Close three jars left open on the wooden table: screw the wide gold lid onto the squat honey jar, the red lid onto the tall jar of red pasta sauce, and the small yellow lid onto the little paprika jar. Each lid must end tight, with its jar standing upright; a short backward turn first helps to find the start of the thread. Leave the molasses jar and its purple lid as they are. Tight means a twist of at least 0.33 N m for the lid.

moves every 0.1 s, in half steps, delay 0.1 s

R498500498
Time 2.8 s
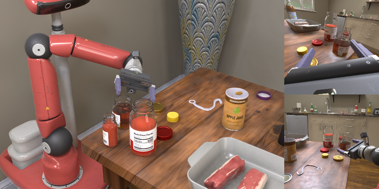C530 R490647500507507401406467491110e403620542

R498494498
R500480498e502482498
R500462500e502464498
R498454498e502456500
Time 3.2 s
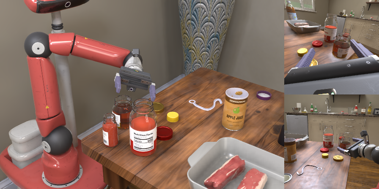C530 R490642500507507400406467491110e403616542

R498454498e500458500
R498462498e504458498
R500476500e506466496
hold
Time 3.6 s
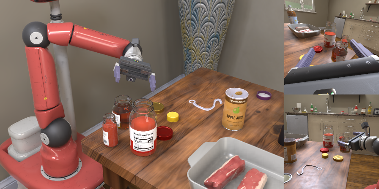C530 R490634500507507400406467491110e403607542

hold
hold
R498498498
hold
R504498502504500492500
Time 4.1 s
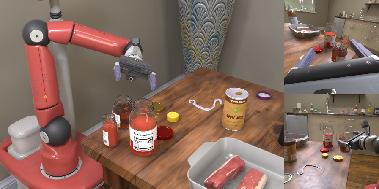C530 R490634500507507400406467491110e403607542

R514500510514500478500
R516498518525502458492
R506492522539508436500
R498486522547512419485
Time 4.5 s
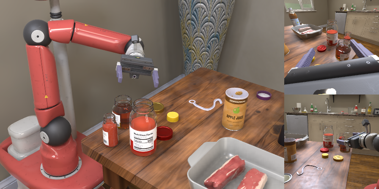C530 R493634502509519402401491489103e403607542

R498484520551518417500
R504488516555524419494
R514492512555530421500
R520498508555536425496
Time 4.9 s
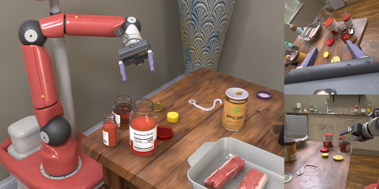C530 R493631507516549414415551513088e398608545

R526504504557540427500
R524512500559544431500
R518518502561548435500
R514522502563552439500
